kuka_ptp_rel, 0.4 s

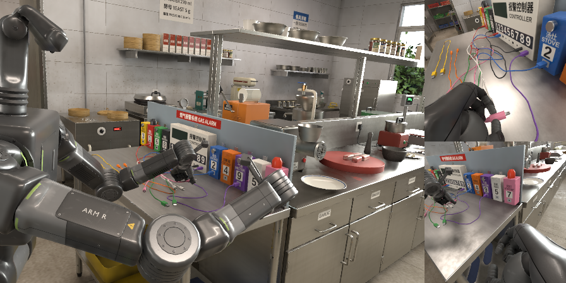R joints 73 16 -53 57 100 -72 -3, 573 16 134, -47 47 -75, 71 71 -1, 10, tips 18 29 106, 17 65 108, 7 43 74, -10 40 66, -21 40 59. L joints 38 29 -7 90 -14 -109 106, 532 492 53, 40 14 -91, 34 -94 0, 1, tips 18 -35 105, 18 -57 107, 6 -45 63, -10 -43 56, -22 -42 51. Torso joints 248. Base. Camera 259 -803 526, 26 94 -21, 97 -25 6

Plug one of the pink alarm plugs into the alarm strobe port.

R: PTP_REL {A1 0.04, A2 -0.05, A3 -0.12, A4 0.27, A5 -0.14, A6 0.12, A7 0.31}
R: GRIP(10.1)
L: PTP_REL {A1 -0.16, A2 0.12, A3 0.22, A4 0.04, A5 0.17, A6 0.15, A7 -0.04}
L: GRIP(0.0)
SET_base({forward 60.6, left -62.4, turn_left 1.14})
